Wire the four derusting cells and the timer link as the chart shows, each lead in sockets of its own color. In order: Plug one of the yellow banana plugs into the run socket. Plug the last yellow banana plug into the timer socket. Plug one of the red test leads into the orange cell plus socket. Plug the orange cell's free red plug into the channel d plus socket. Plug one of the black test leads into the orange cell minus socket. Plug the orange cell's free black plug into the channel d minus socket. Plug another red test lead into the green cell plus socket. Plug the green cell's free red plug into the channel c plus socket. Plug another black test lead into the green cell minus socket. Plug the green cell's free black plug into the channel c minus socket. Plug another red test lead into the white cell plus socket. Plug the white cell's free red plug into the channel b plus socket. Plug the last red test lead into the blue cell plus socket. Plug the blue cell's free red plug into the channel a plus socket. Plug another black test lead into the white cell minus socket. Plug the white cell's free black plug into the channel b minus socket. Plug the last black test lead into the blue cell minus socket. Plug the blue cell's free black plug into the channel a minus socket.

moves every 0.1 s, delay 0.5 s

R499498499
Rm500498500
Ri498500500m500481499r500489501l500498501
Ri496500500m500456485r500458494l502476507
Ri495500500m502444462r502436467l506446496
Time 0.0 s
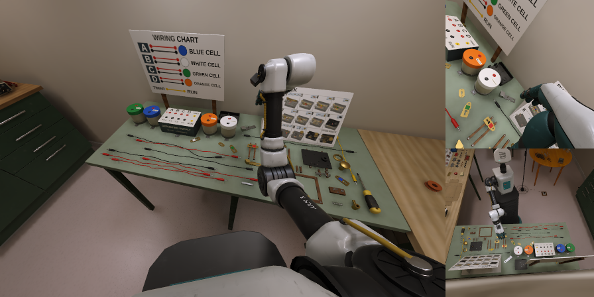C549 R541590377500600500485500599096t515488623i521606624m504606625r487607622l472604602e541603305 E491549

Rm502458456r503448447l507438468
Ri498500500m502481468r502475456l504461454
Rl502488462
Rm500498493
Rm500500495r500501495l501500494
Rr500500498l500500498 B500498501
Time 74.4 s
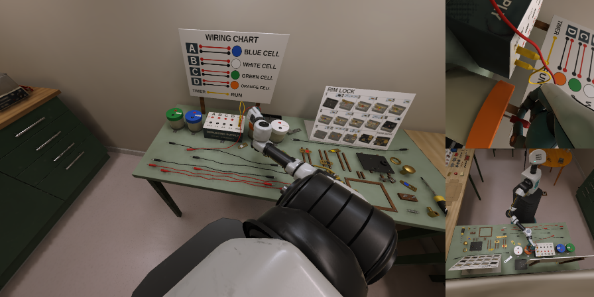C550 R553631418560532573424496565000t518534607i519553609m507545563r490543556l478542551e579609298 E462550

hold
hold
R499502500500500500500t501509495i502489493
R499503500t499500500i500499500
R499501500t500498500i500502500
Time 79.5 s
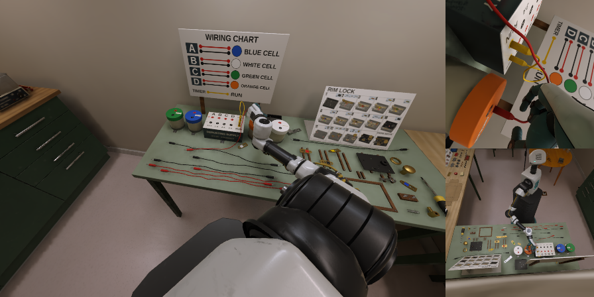C550 R553626418562528573423500564019t517523607i518572608m506542571r490540564l479540558e581607298 E462550

R471491480499504515500
R464502484498508527500
R457509485496509534500
R452515486494510538500
R450518485492510539500
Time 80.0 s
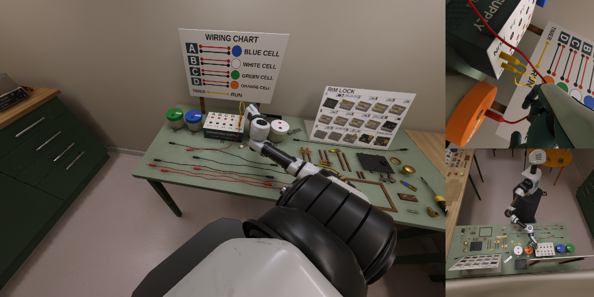C550 R547622411562528574423500564026t516519607i516575608m506543574r490540566l479539559e582607296 E462550

R447521485490511539500
R446522484489511537500
R443524484487512536500
R441525482485513535500
R440524482483513532500
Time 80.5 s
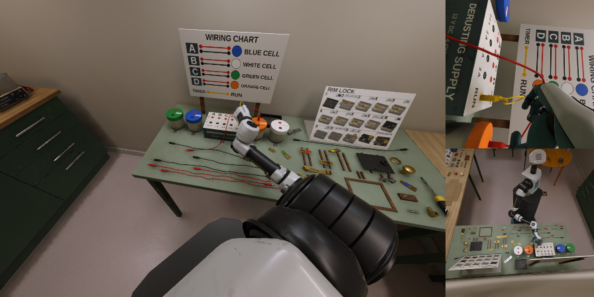C550 R530624403552555565437473573026t516519607i516575608m506544574r490540566l479539559e568619293 E462550

R440524481482513529500
R442523481482512526500
R446521482483512522500
R452518483484511518500
R458515485486509514500
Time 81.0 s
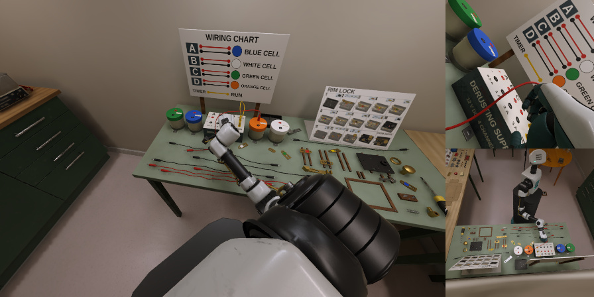C550 R503637395517588544475461589026t516519607i516575608m506544574r490540566l479539559e541629288 E462550

R464513486488507511500
R471510489491506508500
R481506492494504505500
R491501496
hold
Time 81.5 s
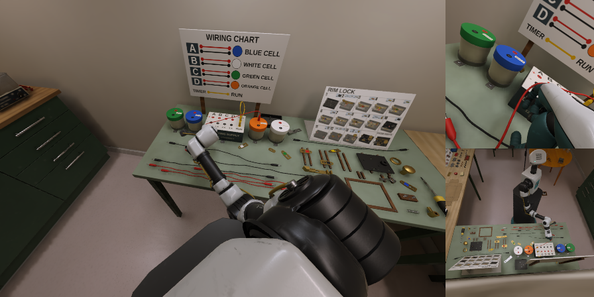C550 R475648386484597516507484599026t516519607i516575608m506544574r490540566l479539559e518629286 E462550

hold
hold
hold
R500498498
hold
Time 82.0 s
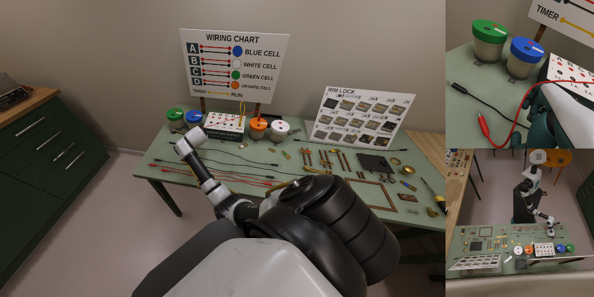C550 R463653381473596505517500599026t516519607i516575608m506544574r490540566l479539559e509627285 E462550

R501499498
hold
hold
hold
R490503497500498500500
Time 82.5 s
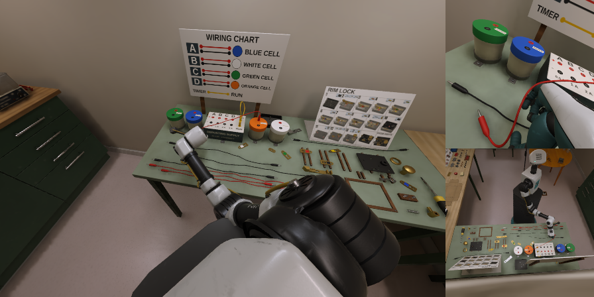C550 R463653381473596505516500599026t516519607i516575608m506544574r490540566l479539559e509627285 E462550

R482508496500496500500t500508498i501492497m501500499r500501499l500500499
R475512495500495500500t501516496i502485495m501500497r500500497l501500497
R475512495500495500500t502521493i504481492
R475512495500495501500t502515495i502487495m500500497r500500497l501501497
R477512495500496501500t500489503i498511505m500500502r500500502l500500502
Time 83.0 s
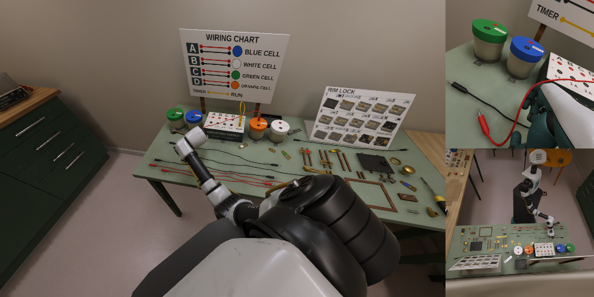C550 R463653381473596505516500599026t516519607i516575608m506544574r490540566l479539559e509627285 E462550

R485513496500497500500l500500502
R494508498r500500502
Rr500500501l500500502
Rm500500501l500500501
hold
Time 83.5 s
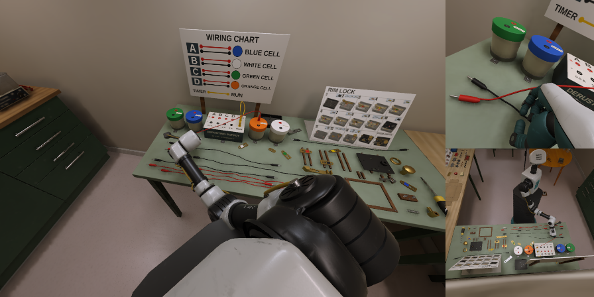C550 R453659379473596502509500600000t518538601i520556600m507544571r491540563l479539556e504625284 E462550

R500493499
R499487499
R491487502500505500500
R481493505500512500500
R473499508500518500500
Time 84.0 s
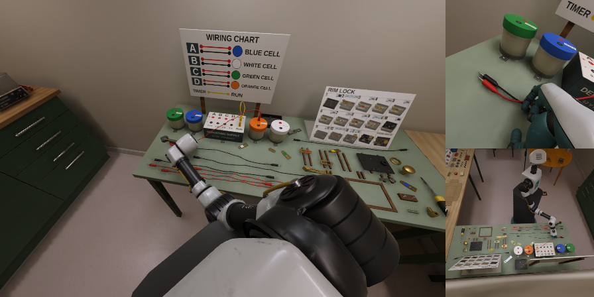C550 R449663378473596502507500600021t517522606i517572608m507544574r491540566l479539559e502625284 E462550

R469500509501520500500
R469500510501520500500
R470500509501519500500
R479503507500514500500
R489509502500508500500
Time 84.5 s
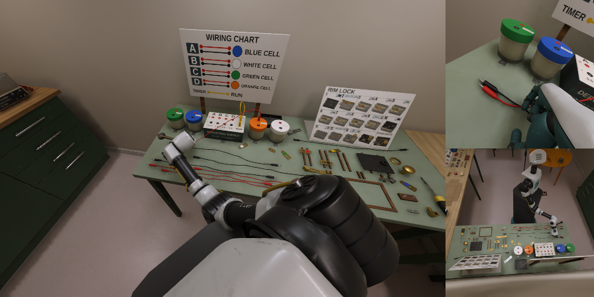C550 R446660380472596503513501599021t517522606i517572608m507544574r491540566l479539559e498622285 E462550

R498511499
R500508498
R499503495
R497500490
R494499483
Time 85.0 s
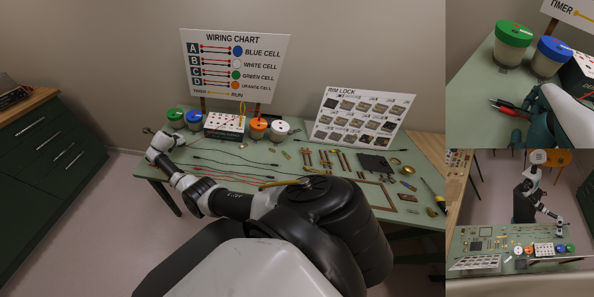C550 R433661385475596512542500591021t517522606i517572608m507544574r491540566l479539559e485610293 E462550

R492498479
R494494485
R498489495
R502483503
R502480504
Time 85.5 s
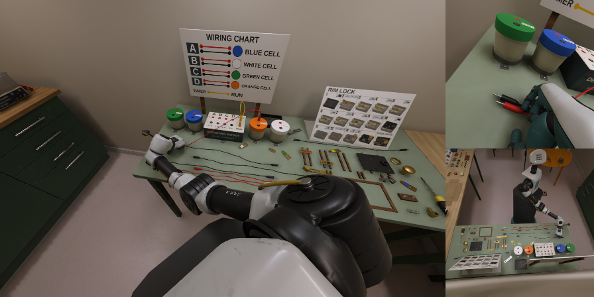C550 R432665384475596512545500589021t517522606i517572608m507544574r491540566l479539559e484609293 E462550

R501483501
R500490499
hold
hold
hold
